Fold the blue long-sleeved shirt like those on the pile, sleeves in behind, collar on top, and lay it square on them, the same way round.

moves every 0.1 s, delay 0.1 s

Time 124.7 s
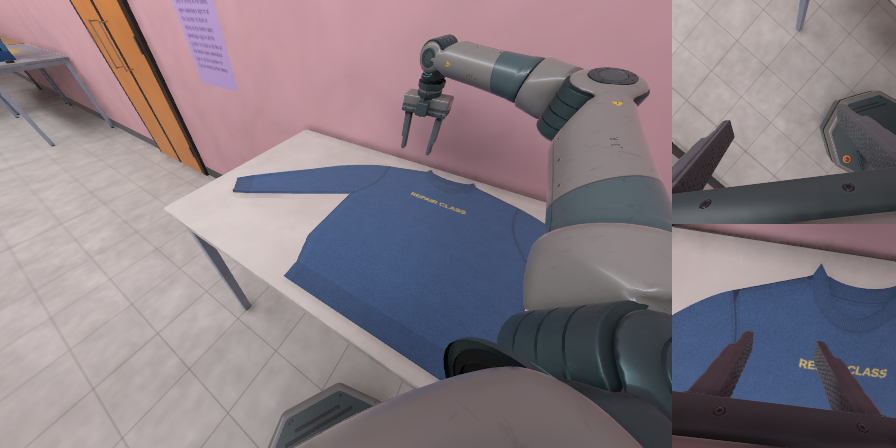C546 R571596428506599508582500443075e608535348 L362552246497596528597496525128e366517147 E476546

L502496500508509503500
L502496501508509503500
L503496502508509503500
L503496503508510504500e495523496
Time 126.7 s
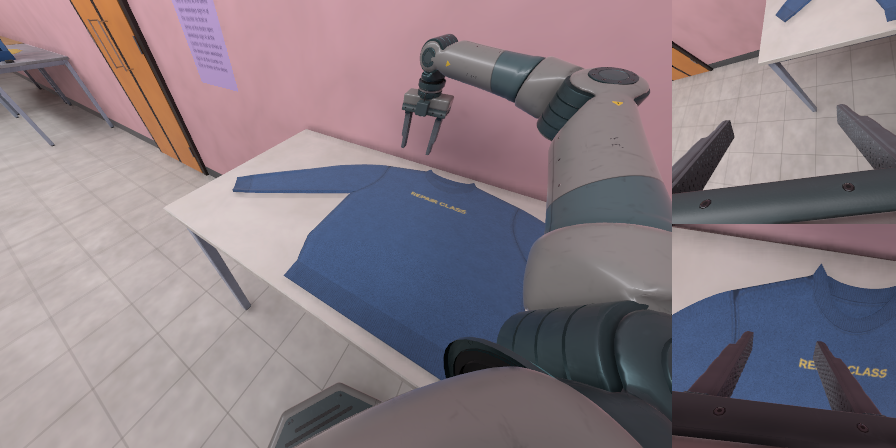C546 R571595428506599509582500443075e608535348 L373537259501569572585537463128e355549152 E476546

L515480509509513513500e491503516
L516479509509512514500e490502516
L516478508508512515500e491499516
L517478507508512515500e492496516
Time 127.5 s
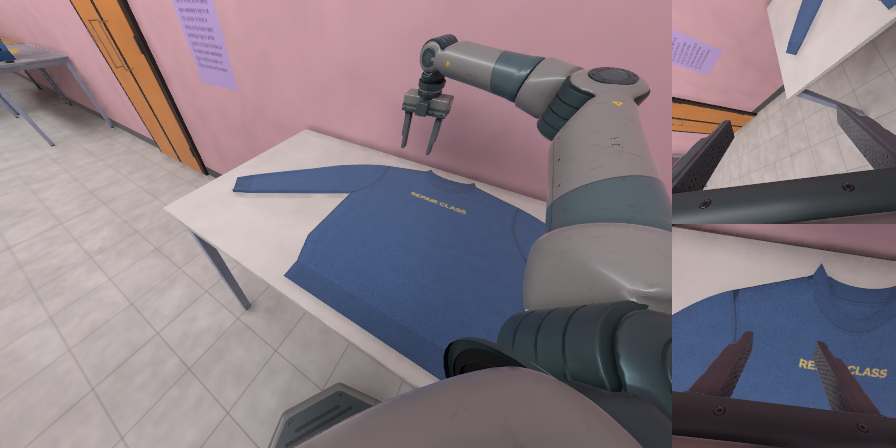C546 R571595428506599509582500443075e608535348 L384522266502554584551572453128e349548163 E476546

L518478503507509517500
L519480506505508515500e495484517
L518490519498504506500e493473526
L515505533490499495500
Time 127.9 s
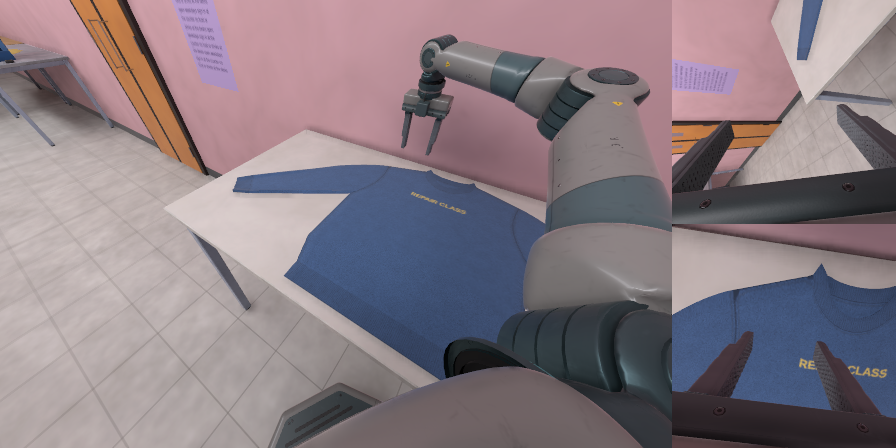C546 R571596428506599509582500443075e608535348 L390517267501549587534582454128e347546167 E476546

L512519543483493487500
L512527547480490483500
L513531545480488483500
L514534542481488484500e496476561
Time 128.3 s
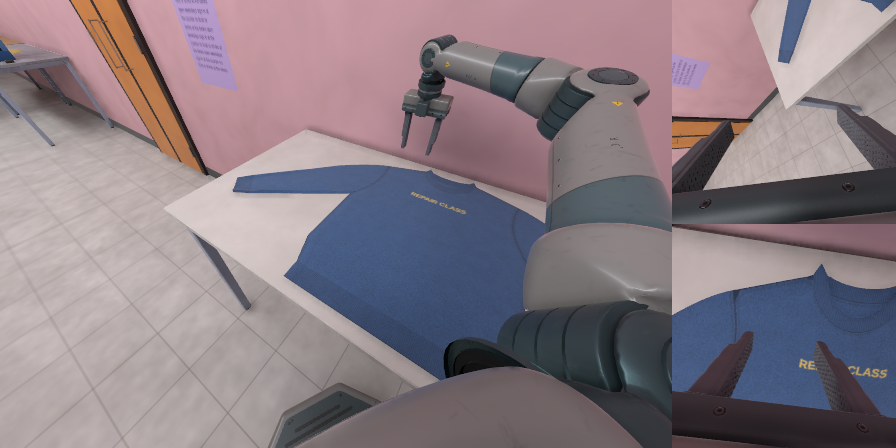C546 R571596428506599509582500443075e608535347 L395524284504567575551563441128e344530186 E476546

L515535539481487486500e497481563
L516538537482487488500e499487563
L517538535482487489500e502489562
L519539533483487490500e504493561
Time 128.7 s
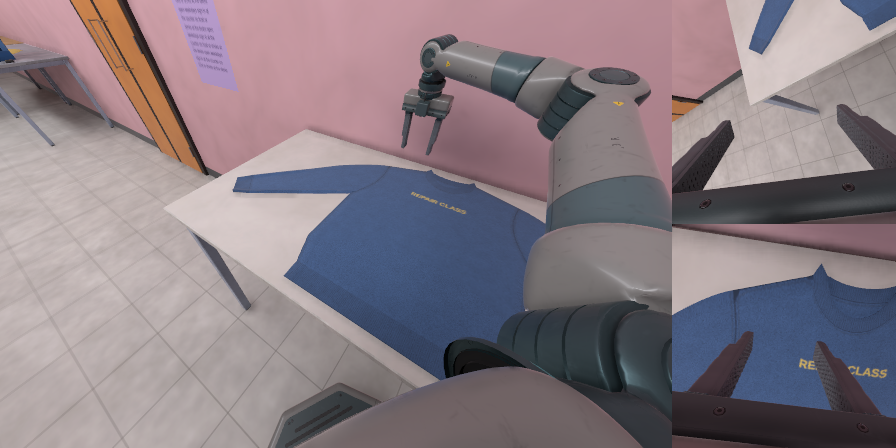C546 R571596427506599509582500443075e609535347 L400537297505581558569540439128e343524207 E476546

L520539530484487491500e506497560
L521540527484487493500e507500558
L521540524485487494500e509503556
L521540522486487495500e510507554
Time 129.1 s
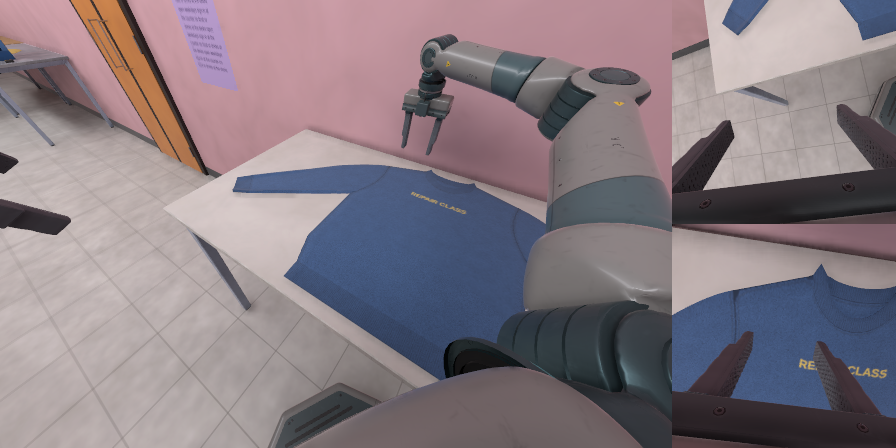C546 R571596427506599509582500443075e609535347 L406549306506590544580523444128e345524222 E476546

L522539519487487496500e511510552
L522538516487488497500e512511549
L522537514488489497500e514512547
L521535512489489498500e514514544
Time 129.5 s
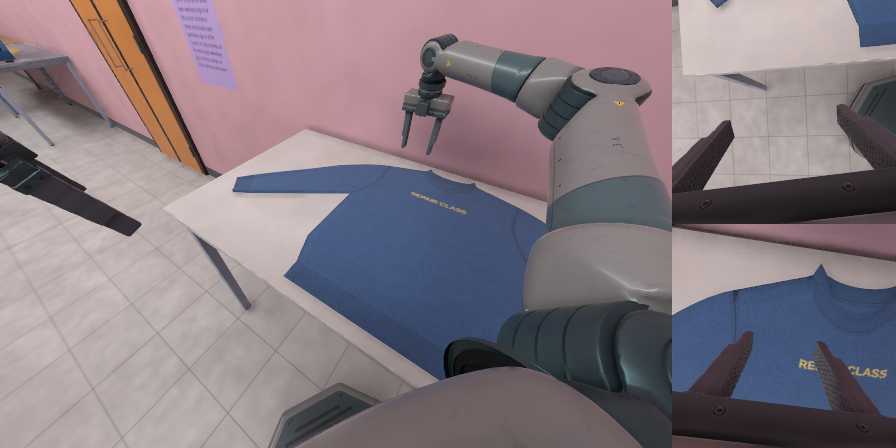C547 R571596427506599509582500443075e609535347 L414564314504596528589509455128e350527244 E476546

L521534510490490498500e514515540
L521532508490490499500e514516538
L520531507491491500500e515516536
L519528506492492500500e515516533
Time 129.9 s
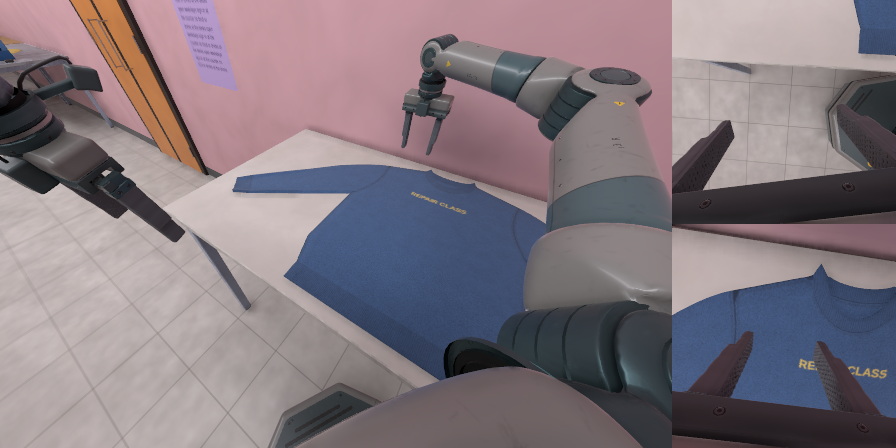C547 R571596427506599509582500443075e609535347 L421575317503598517593503464128e353530254 E476546

L518526504493493500500e514516529
L517524502493493500500e513515526
L516522501494493500500e513515524
L515520501495494500500
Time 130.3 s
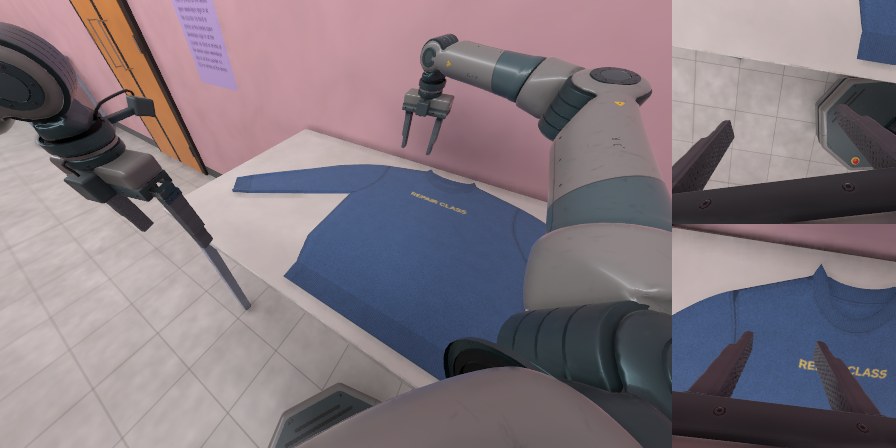C547 R571596427506599509582500443075e609535347 L428585319502600507597500474128e359536266 E476546

L513518501496495501500
L512515500496496501500
L510513499496496501500e508512514
L509510499497497500500
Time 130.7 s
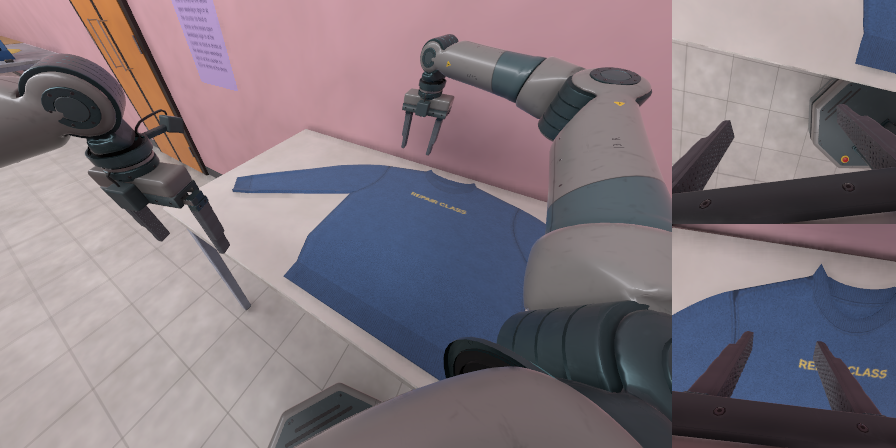C547 R571596427506599509582500443075e609535347 L432591319500600502598500479128e363539272 E476546

L507508499498497500500
L505506499
L503504499499499500500
hold
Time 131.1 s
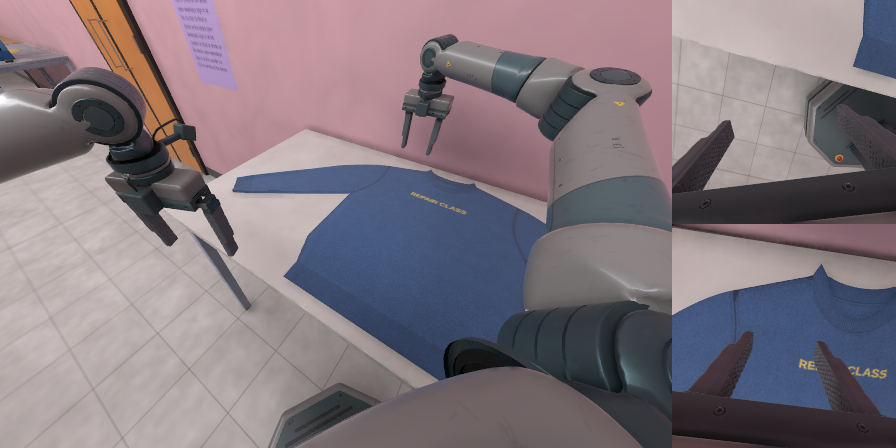C547 R571596427506599509582500443075e609535347 L434593320500600500598500482128e364541274 E476546

hold
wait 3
L499498497
hold
hold
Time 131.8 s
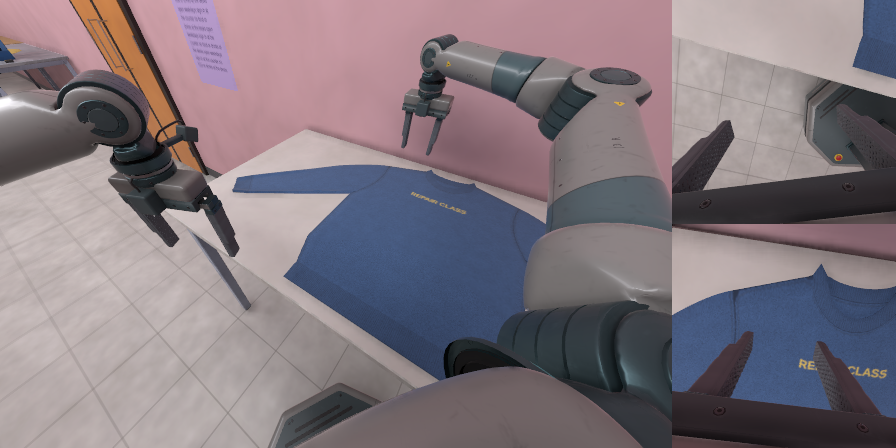C547 R571596427506599508582500443075e609535347 L434594319500600499598500482128e364542274 E476546

hold
L501499498500500500460
R500499499 L510500497500502500460
R501499500 L521500495500504500460
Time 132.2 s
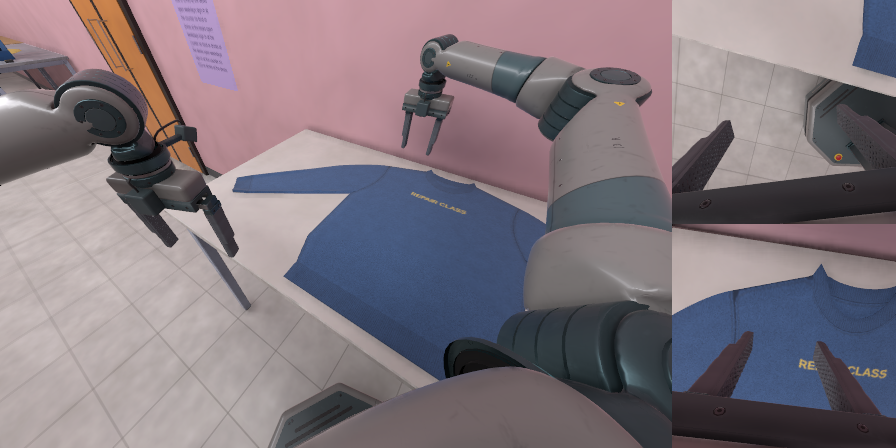C547 R571596427506599508582500443075e609535347 L434593319500600499598500482126e364542274 E476546

R502500502 L536501493501507500480
R503502503 L546502492501509500500
R503505504 L553504491501510500500
R504507504499500500500 L555506491500510500500
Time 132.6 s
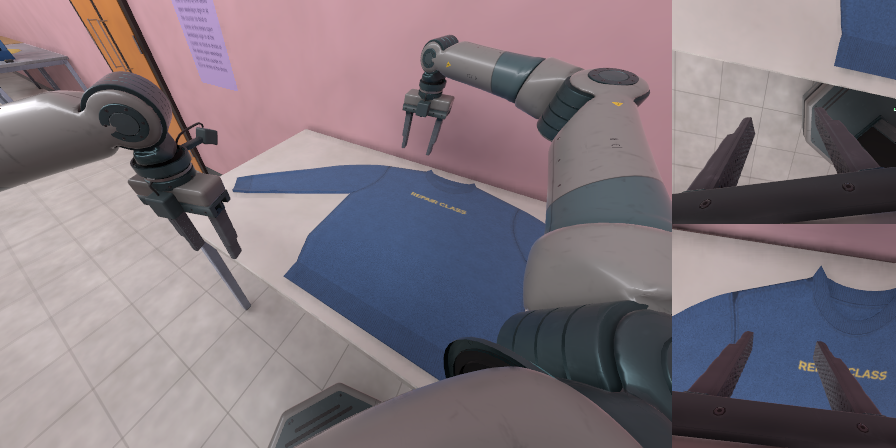C547 R572597428506599508582500443075e608535347 L447594317500600500596500474075e373541283 E476546

R504509504 L555508491500511500500
R503511504 L555510492500511500500
R503514504500500501500 L554513493500511500500
R503517505 L553516493500511499500
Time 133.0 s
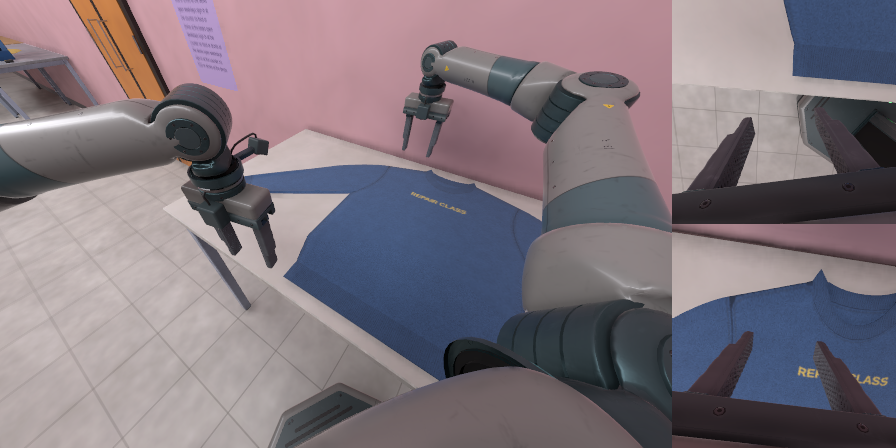C547 R573600430506600507582499443075e607537348 L465597315499600500592501462075e387541295 E476546

R504520505500500501500 L552520494500511499500
R503522505499500500500 L549524495500511499500
R502525505499500501500 L544531496500510499500
R502527504 L537537498501508499500
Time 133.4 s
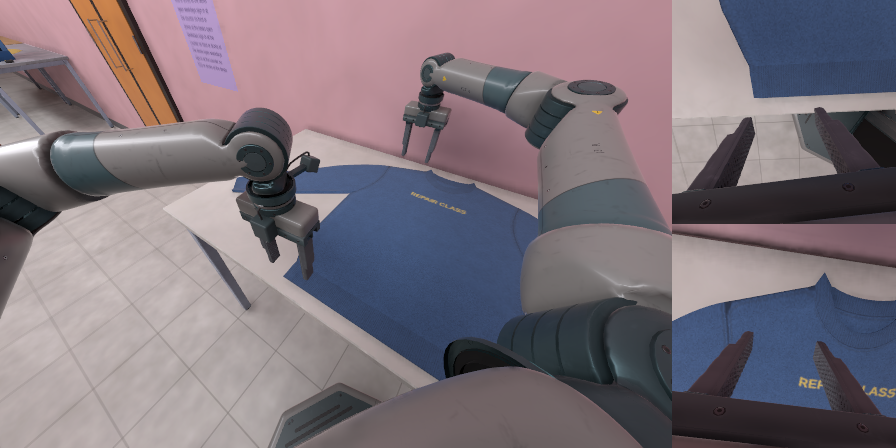C547 R574607432504600507583500444075e606540349 L481603314499600500587501451075e398544302 E476546

R502525502499500501500 L527535498501506499500
R501519501 L518528499
R500510500 L509516499500502500500
L504507499
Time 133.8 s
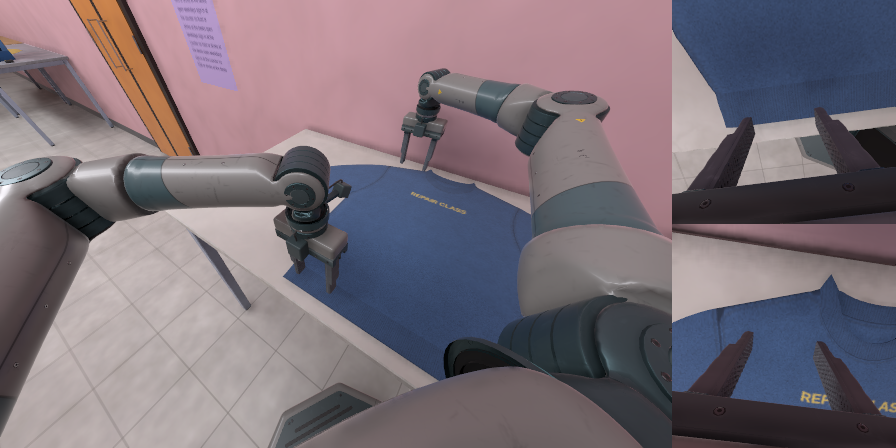C547 R575616433503600505582500443075e604545350 L492616313500600500583500444075e409553307 E476546

hold
hold
hold
R501500501 L500501499
R502502505 L500502498
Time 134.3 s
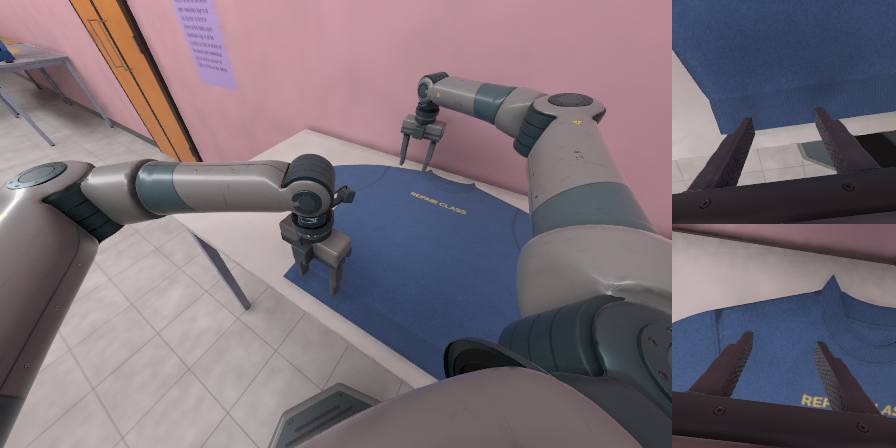C547 R575617434503600505582500443075e604545351 L493617313499600500583500444075e409554307 E476546

R503505509 L500505498
R503508511 L500508498
R503511510501500499500 L500511498
R503513508 L500514498
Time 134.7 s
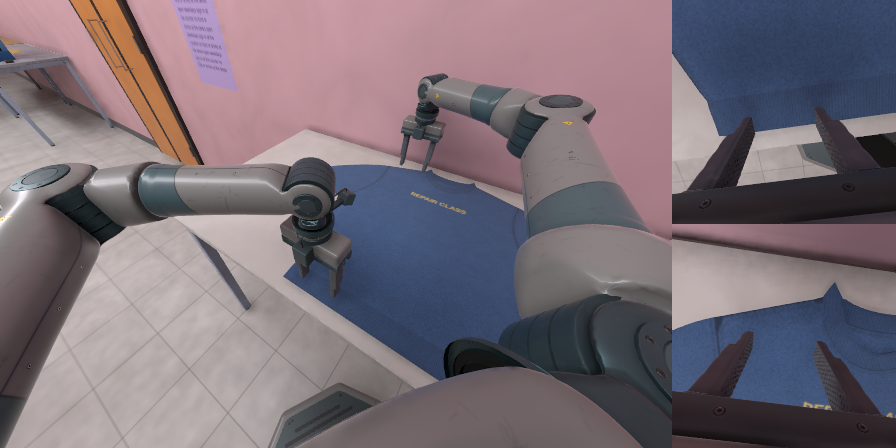C547 R576619437503600505582500443075e601546352 L493619313499600500583500444075e409555307 E476546

R503515505 L500516498
R501516502 L500517499
R500513500e493505503 L500514499
R500510499 L500510499
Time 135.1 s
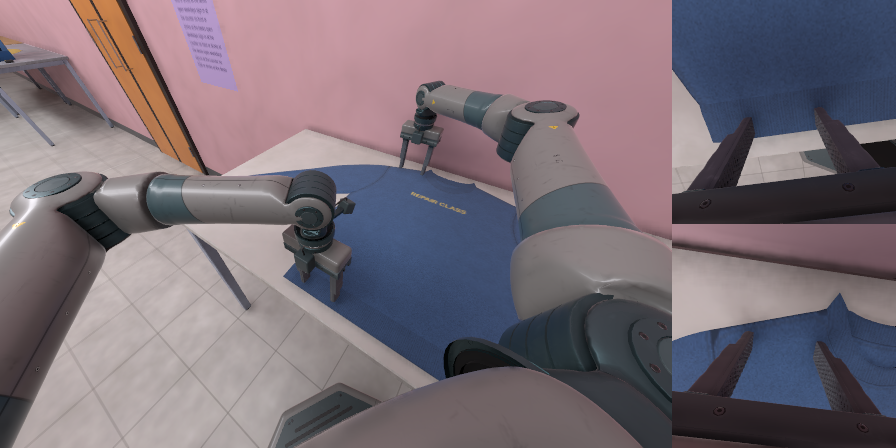C547 R577624439504600505582500443075e598549353 L493625313499600500583500444075e409558307 E476546

L500506499
hold
hold
R500501499500500500490 L500502499500500500490
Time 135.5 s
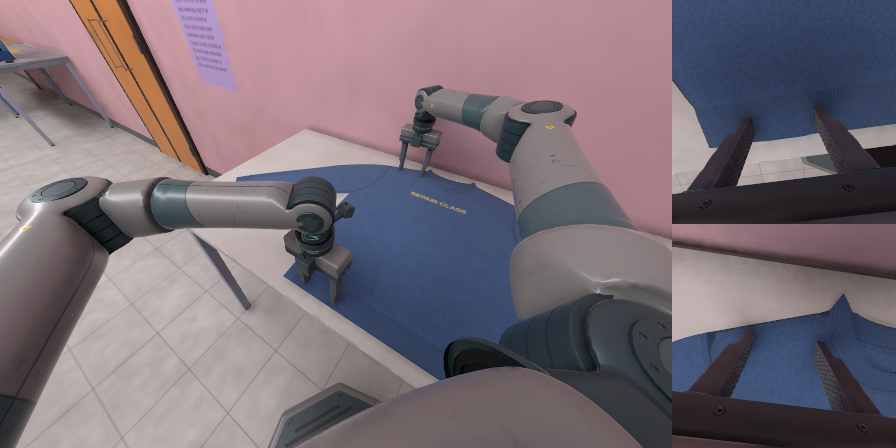C547 R577626440504600506582500443075e598549354 L493627313500600500583500444075e409560307 E476546

R500501499500500500490 L500502499500500500490
R500501498500500500490 L499502499500500500490
R500501498500500500490 L499501499500500500490
R500500499500500500490 L499501499500500500490
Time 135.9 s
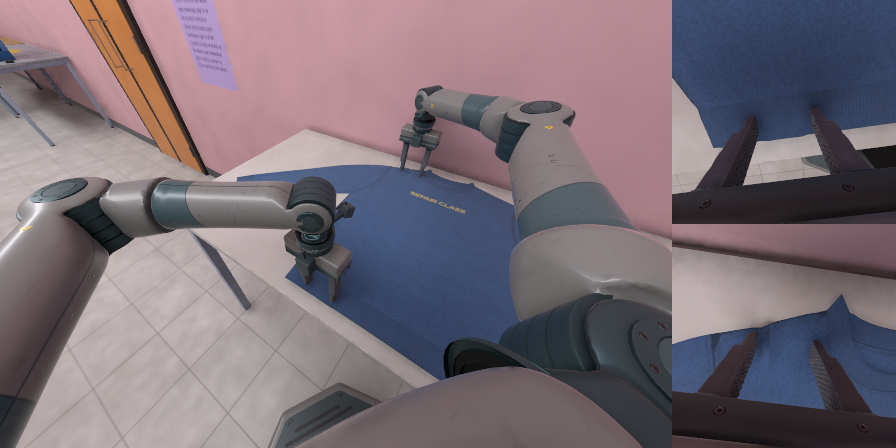C546 R577626440504600506582500443055e598549354 L493627313500600500583500444055e409560307 E476546

R500501499500500500490 L499502499500500500490
R500501499500500500490 L499502499500500500490
R500500499500500500490 L499502499500500500490
R500500499500500500490 L499502499500500500490
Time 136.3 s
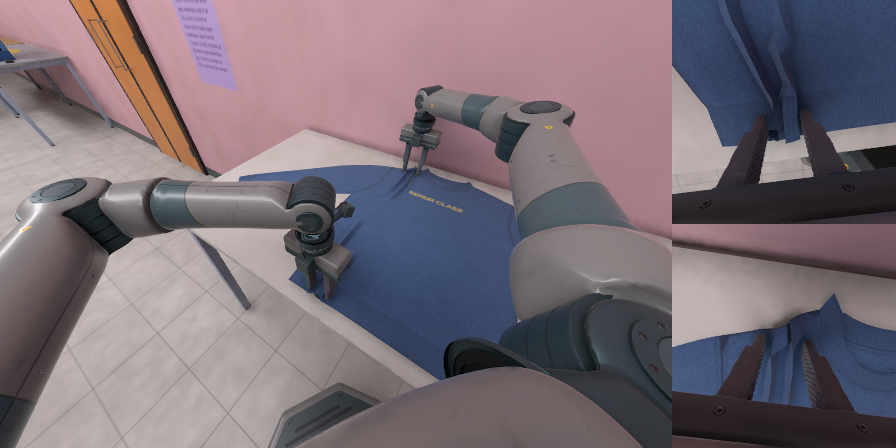C546 R577626440504600505582500443036e597549354 L493627313500600500583500444036e409560307 E476546

R500501499501500499490 L499501499500500500490
R500501498501500499490 L499501499500500500490
R500500498501500500490 L499502498500500500490
R501501498500500500490 L499502498500500501490
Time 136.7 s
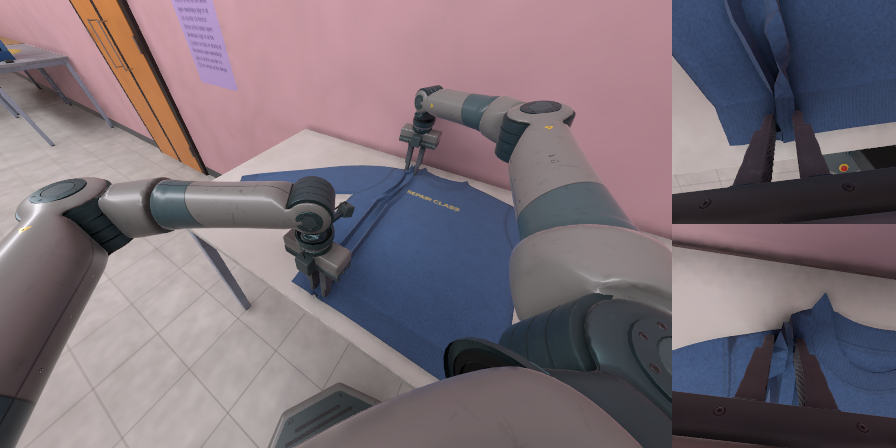C546 R577626440504600506583500444025e598549354 L493626313500600500583500444021e409560307 E476546

R500501499500500500492 L499502498500500501492
R500501499500500500492 L499502499500500500494
L499502499500500500500
hold
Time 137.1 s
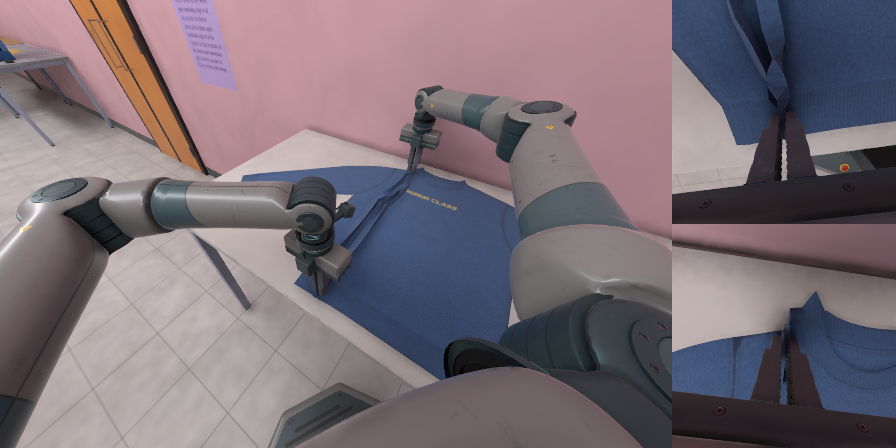C546 R577626440504600506583500444007e598549354 L493627313500600500583500444006e409560307 E476546

hold
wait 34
R500493499 L499494499
R500483499 L499484499
R500470498 L499471499
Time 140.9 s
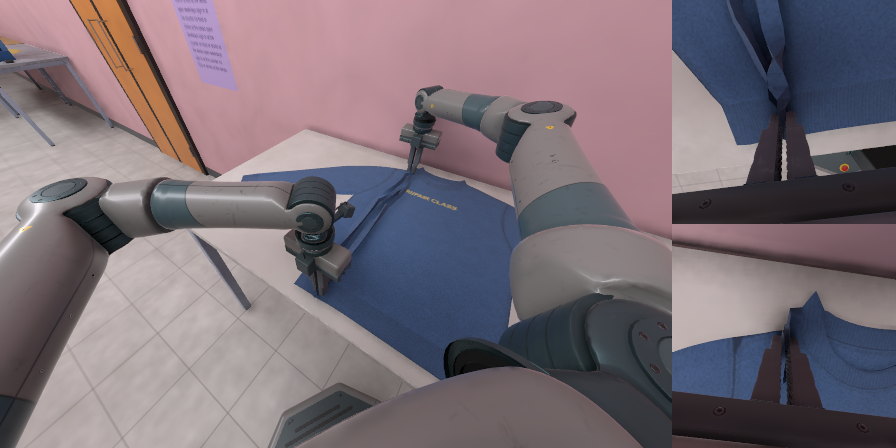C547 R577626439504600506583500444007e598548354 L493626313500600500583500444006e409559307 E476546

R500460497 L499461498
R500455497 L499457497
R499454498 L499456498
R498454499 L499456499
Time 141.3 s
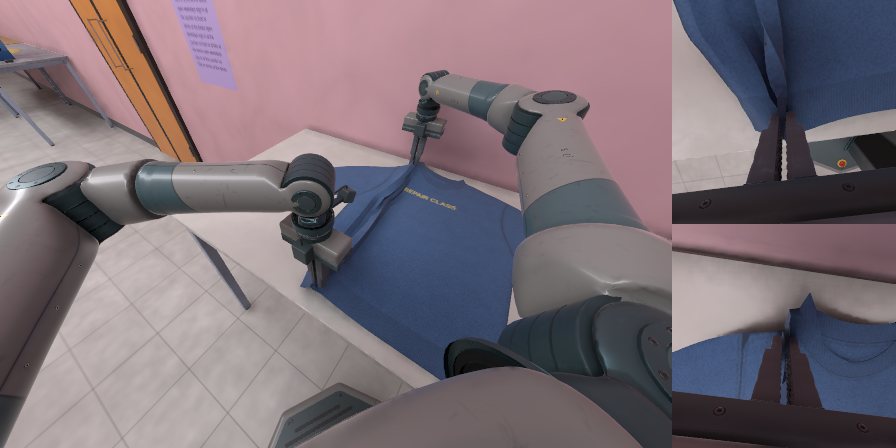C547 R578613439504600506582500443006e599542353 L493613313500600500583500444006e409550307 E476546

R497455498501500500500 L497455499501500501500
R496455498502500500500 L496455498501500502500
R495454498503500501500 L495455498501500503500
R494454498504500502500 L493456498502500503500e502461494
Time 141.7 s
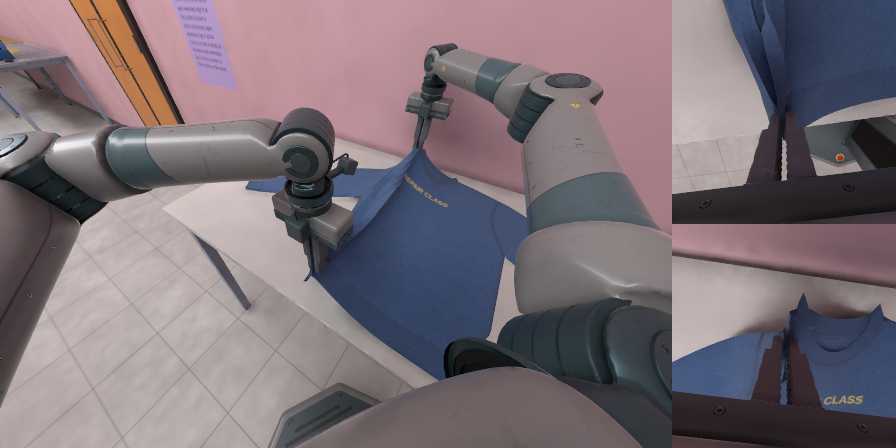C547 R577598439503600507582501443006e598535352 L493598313499600501583502444006e410539306 E476546

R492455499504500502500 L491456499502500504500e500448489
R491455499505500502500 L490456499503500504500e499448487
R489455499505500503500 L489456499503500505500e500453486
R488455499506500503500 L488456498503500505500e500451482
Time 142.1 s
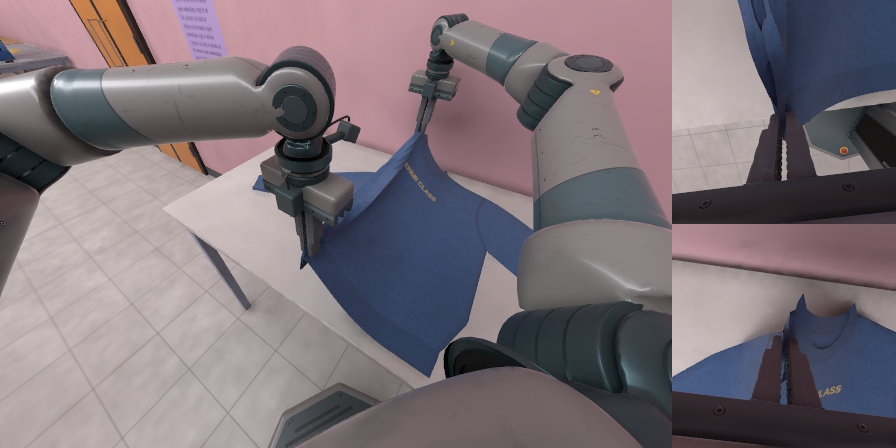C547 R574585439501599511582506444006e599531350 L490585313495600503582506444006e410526303 E476546

R488457499506501503500 L487457499503500505500e500451480
R489464499506501503500 L489464499503500505500
R492472498505500502500 L491473498502500504500
R495484499 L495485498
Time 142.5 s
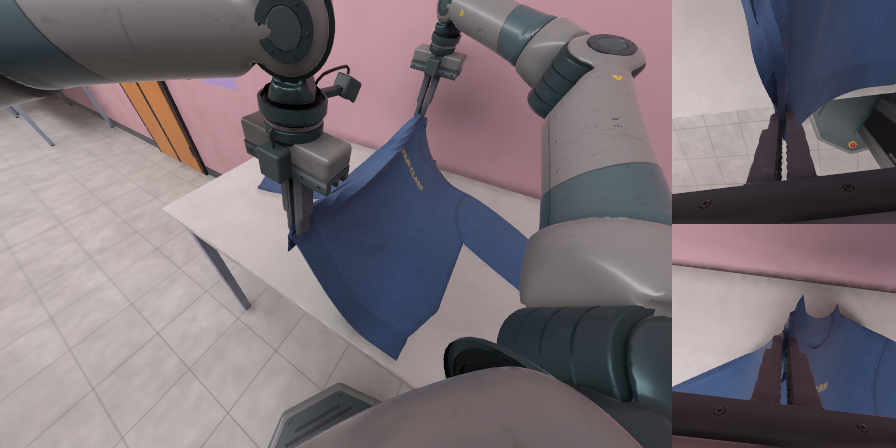C547 R571571439498598518582512444006e599525349 L486571313490599507582513444006e410510297 E476546

L497492499
hold
L499499499501500500500
hold
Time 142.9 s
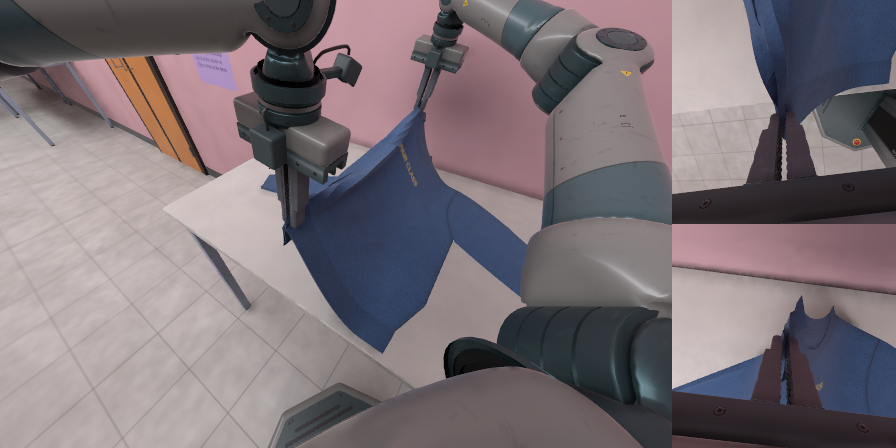C547 R569567439497598520582514444006e600524348 L485567313487599508582515444006e410507295 E476546

R500497498
hold
hold
hold
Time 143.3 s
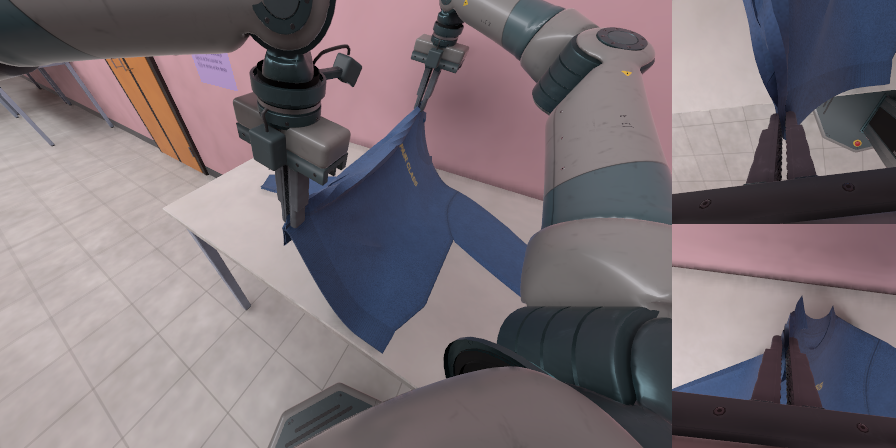C547 R569567439496598520582515444006e600524348 L485567313488599509582515444006e410507296 E476546

hold
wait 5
R496489499502501501500 L496490499501500502500e501487493
R493479500504501502500 L493479499502500503500e502473485
R489464500507501503500 L489465500503500505500e503464479
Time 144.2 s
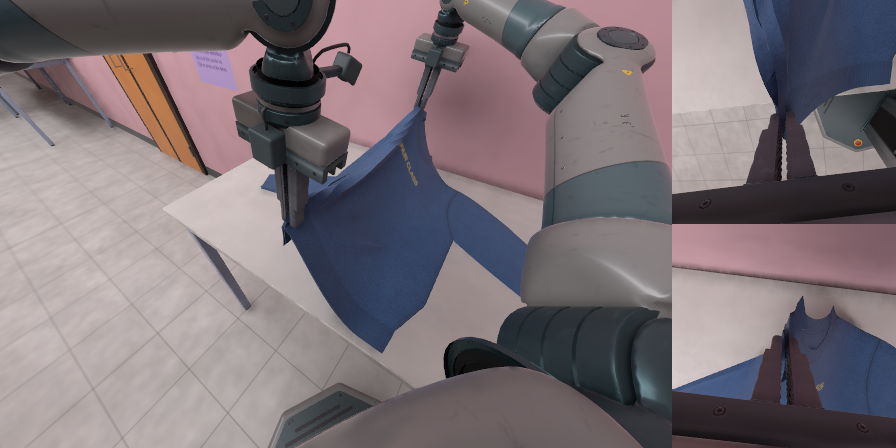C547 R569565440496597522581516444006e600523347 L484565314486599510581517444006e410503293 E476546

R487454500508501504500 L486455499504500506500e505458474
R485449501509501504500 L485450500505500507500e507454469
R485447502509501504500 L485448501505500508500e509451464
R485447501510501504500 L485448501505500508500e511454463
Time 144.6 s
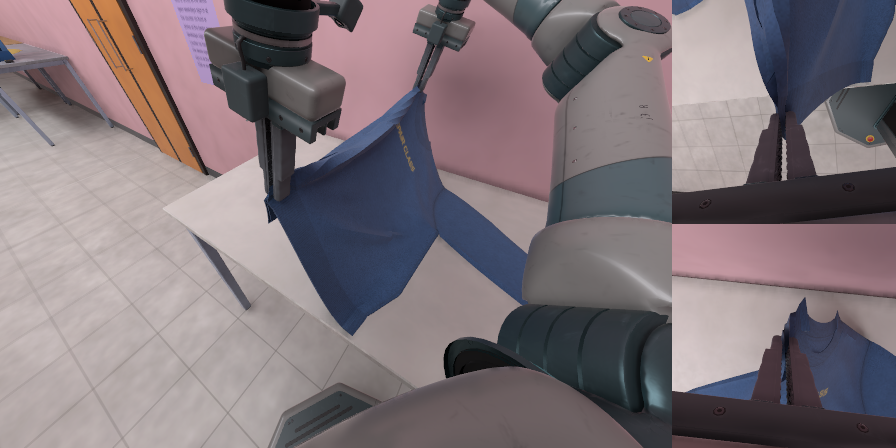C547 R564549441491595531580525445006e599517346 L480549314479597514580525445006e412487283 E476546

R486447501510501504500 L485447501505500508500e513456461
R487447500510502504500 L486447500505500507500e515456458
R487446500509502504500 L487447499505500507500e518457456
R488446500509502504500 L488447499505500507500e517465462
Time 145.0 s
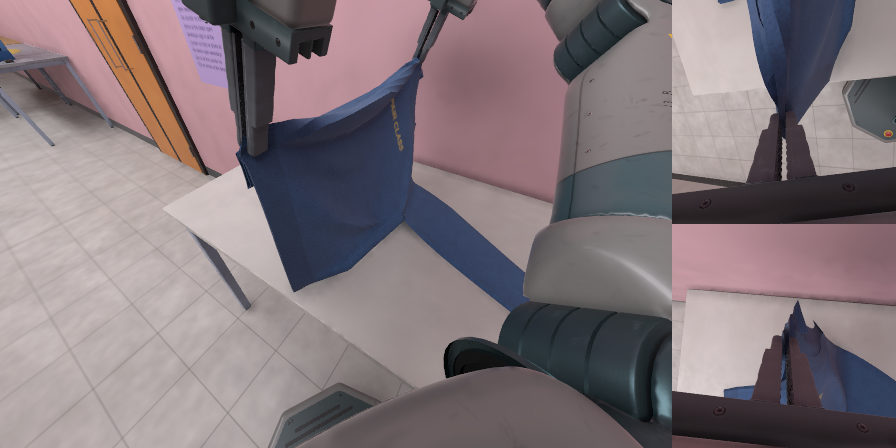C547 R560534441488591540578534447006e598512344 L476534315472594519578534447006e415476272 E476546

R489446500509502504500 L488447499505500507500e517474470
R489447500509502504500 L489447499505500507500e519476469
R489446500509502504500 L489447499505500508500e520478470
R490445499509502504500 L489446498506500508500e520481474
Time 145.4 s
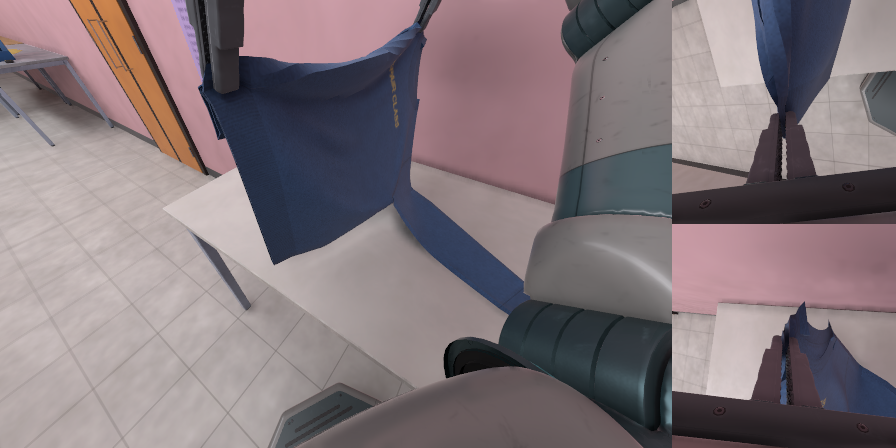C547 R556514442484585550574544449006e593503342 L471514316464590525574544449006e423462257 E476546

R491445498509502504500 L490446498506500508500e518486480
R491445498509503504500 L490446498505500507500e517489484
R491448498508503504500 L491448498504500507490e518490487
R493455498507502504500 L492456498504499506500
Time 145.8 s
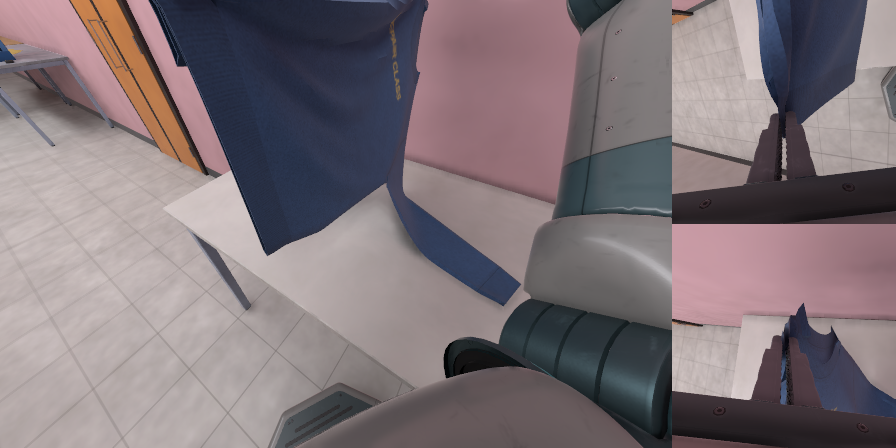C546 R553497442482580558571551452006e588497340 L469498316458586529571551451006e427459251 E476546

R495466498505502503500 L494467497503499505500
R497479498 L497480497
R498490499502501500500
L499497499501500501500
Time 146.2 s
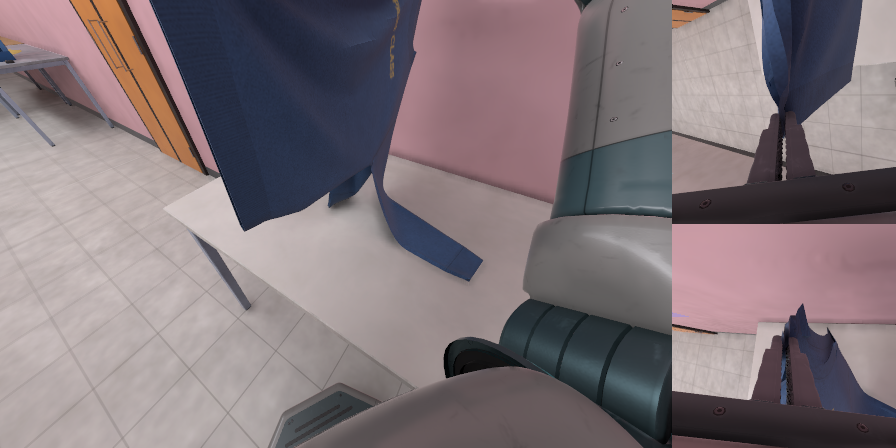C546 R552487442480576562568556453006e582491338 L467487316453583531568556453005e432456248 E476546

hold
R500498498501500500500
L499499497
hold
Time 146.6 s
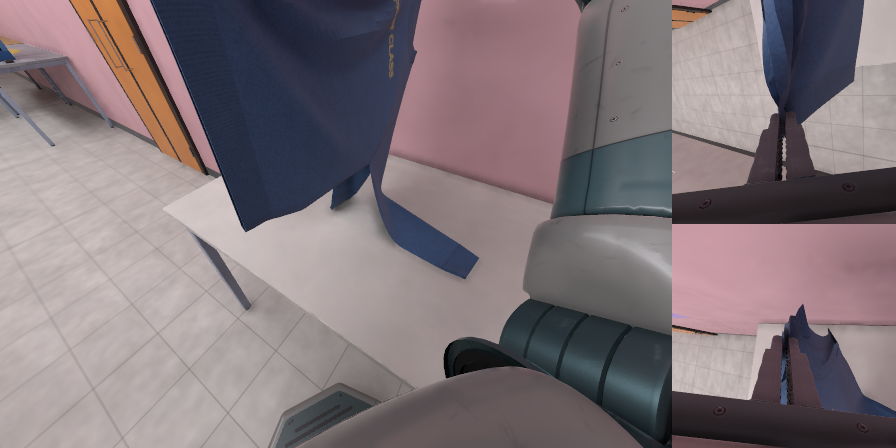C547 R552487442481576562568556453006e583491338 L467487316453582532568557453005e432456248 E476546

hold
hold
hold
R500497498 L499497498
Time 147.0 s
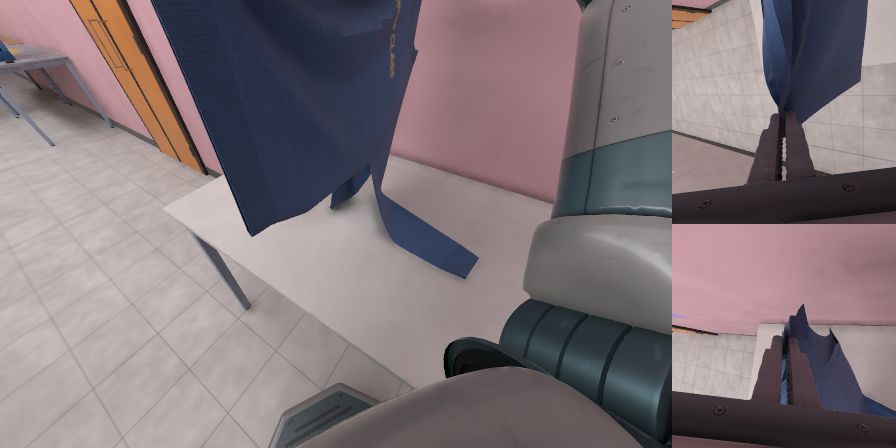C547 R552487442480576562568556453006e583491338 L467487316453582532568557453005e431456248 E476546

R500493498e498495500 L499493498e501496501
R500488498e498489500 L499488497e501490501
R499482498e499484501 L499483497e500484501
R499477498e499479501 L500478497e500479502
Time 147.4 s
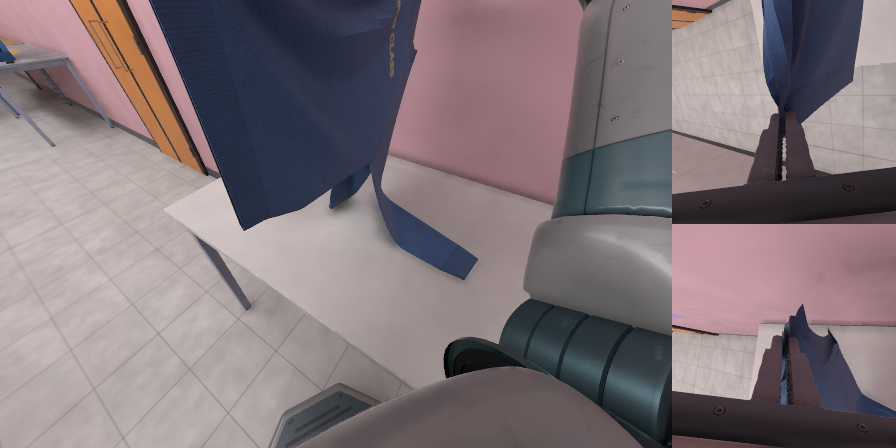C547 R552486442480576563568556453006e582490337 L467487315453582532568557453005e432456248 E476546

R500472498e497475501 L500474498e501475502
R500468498e493471501 L499469498e502474502
R500465498e489470501 L499466498e503474502
R499466498e490470501 L499466497e502474502
